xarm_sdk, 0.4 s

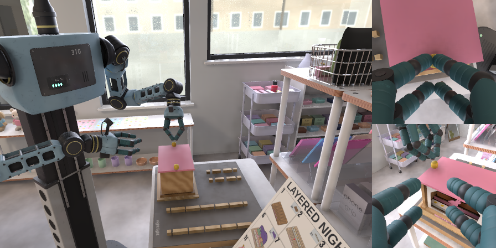R 266 113 224, 29 91 -31, 95 -30 1, 27, tips 18 -21 131, 19 21 131, -19 22 131, -19 -22 131. L 311 298 182, 27 -39 -88, -86 -50 -5, 0, tips 18 6 131, 19 -9 131, -19 -7 131, -19 8 131. Base. Camera 884 -422 637, -53 75 -39, 82 57 -2
right.set_servo_cartesian([266.4, 113.3, 223.8, 179.0, -72.1, 73.4])
right.set_gripper_position(202)
right.move_thumb(18.4, -21.3, 131.2)
right.move_index(18.6, 21.4, 131.1)
right.move_middle(-18.6, 21.6, 130.9)
right.move_ring(-18.6, -22.0, 130.8)
left.set_servo_cartesian([311.0, 298.5, 182.0, -176.9, -28.1, -61.2])
left.set_gripper_position(0)
left.move_thumb(18.2, 5.6, 131.3)
left.move_index(18.6, -9.0, 131.1)
left.move_middle(-18.6, -6.9, 131.2)
left.move_ring(-18.6, 7.8, 131.1)
base.move(0.0, 0.0, 0.0)

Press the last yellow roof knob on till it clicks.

right.set_servo_cartesian([266.3, 113.5, 223.8, 179.3, -72.1, 73.2])
right.set_gripper_position(201)
right.move_thumb(18.4, -21.4, 131.2)
right.move_index(18.6, 21.5, 131.0)
right.move_middle(-18.6, 21.6, 130.6)
right.move_ring(-18.6, -22.7, 130.5)
left.set_servo_cartesian([311.4, 298.0, 178.5, -176.9, -28.1, -61.2])
left.move_thumb(18.2, 0.7, 129.5)
left.move_index(18.6, -2.7, 128.7)
left.move_middle(-18.6, -0.4, 128.7)
left.move_ring(-18.6, 1.3, 128.6)
